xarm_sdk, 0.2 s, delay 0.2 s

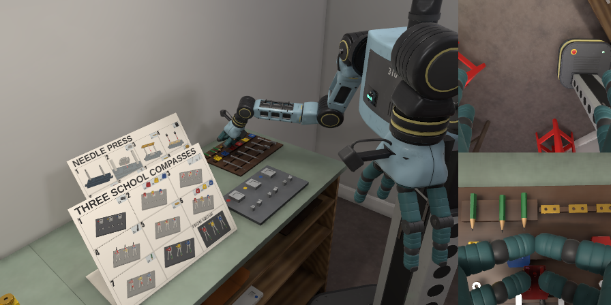R 437 -561 56, 32 -39 -87, -77 -64 0, 0, tips 19 -6 109, 19 7 109, -19 11 110, -19 -11 110. L 352 447 469, 0 0 -100, 0 -100 0, 112, tips 19 66 131, 19 -66 131, -19 -66 131, -19 66 131. Base. Camera 622 794 814, -12 -85 -51, -98 17 -5
right.set_servo_cartesian([436.6, -561.4, 55.7, 179.8, -30.1, -50.0])
right.set_gripper_position(0)
right.move_thumb(18.6, -6.0, 108.7)
right.move_index(18.6, 7.1, 108.7)
right.move_middle(-18.6, 10.8, 110.4)
right.move_ring(-18.6, -10.9, 110.3)
left.set_servo_cartesian([351.7, 446.9, 468.6, 180.0, 0.1, 0.0])
left.set_gripper_position(850)
left.move_thumb(18.6, 66.1, 131.1)
left.move_index(18.6, -66.1, 131.0)
left.move_middle(-18.6, -66.1, 131.0)
left.move_ring(-18.6, 66.1, 131.0)
base.move(0.0, 0.0, 0.0)

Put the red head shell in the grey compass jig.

right.set_servo_cartesian([447.0, -449.5, 57.7, 179.8, -30.1, -50.5])
right.move_thumb(18.6, -4.9, 107.4)
right.move_index(18.6, 4.7, 106.9)
right.move_middle(-18.6, 5.9, 107.5)
right.move_ring(-18.6, -6.0, 107.4)
left.set_servo_cartesian([351.6, 447.7, 468.3, 179.9, 0.1, 0.0])
base.move(0.0, 0.1, 0.0)
